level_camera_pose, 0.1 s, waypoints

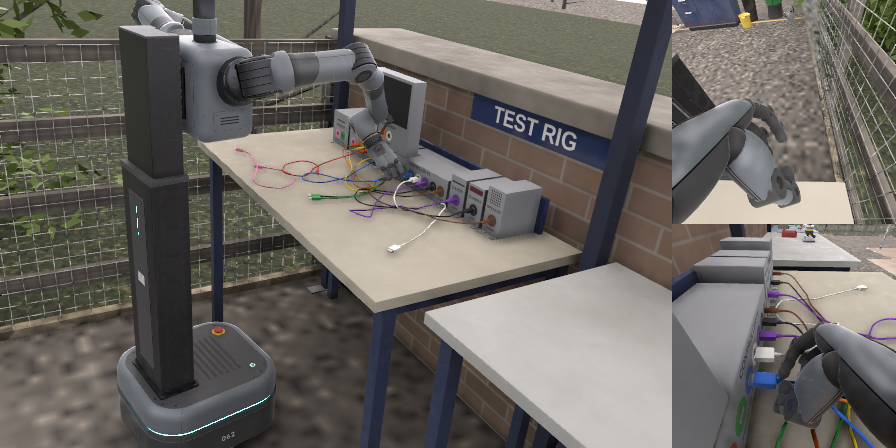R 259 688 1930, 54 83 16, 21 5 -98, 0, tips 17 35 108, 24 52 109, 6 44 69, -13 40 61. L -433 579 2243, -25 88 40, 64 -16 75, 18, tips 17 -22 108, 26 -70 109, 6 -44 75, -13 -40 67. Base. Camera 1568, 3 41 91, 100 -7 0
R565672732554583516521505402000t500500500i500500500m500500500r500500500 L392645811475588540564484575018t500500500i500500500m500500500r500500500 B500500500

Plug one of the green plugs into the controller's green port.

R565672733553583516520506402000t502507497i500494497m500500496r500501496 L392645811475588540565485574018i501500500
